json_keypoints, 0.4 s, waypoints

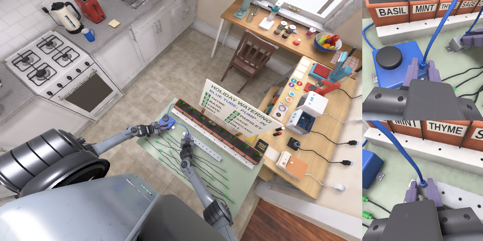R 383 102 935, 65 37 -67, 50 -87 0, 21. L 340 284 951, 73 -43 -53, -51 -86 0, 21. Base. Camera 202 31 1891, 25 19 -95, 60 -80 0
{"right": {"points": [305.5, 57.1, 1015.1, 372.7, 119.6, 935.1, 393.3, 83.8, 935.1]}, "left": {"points": [251.9, 335.4, 1014.7, 329.4, 266.2, 951.2, 350.0, 301.2, 951.2]}, "base": [0.0, 0.0, 0.000]}

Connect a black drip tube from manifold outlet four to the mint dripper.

{"right": {"points": [293.5, 49.7, 1061.7, 353.8, 108.0, 973.5, 375.8, 73.2, 975.2]}, "left": {"points": [235.0, 346.7, 1045.1, 305.7, 281.3, 970.7, 327.9, 315.4, 972.9]}, "base": [0.0, 0.1, 0.000]}
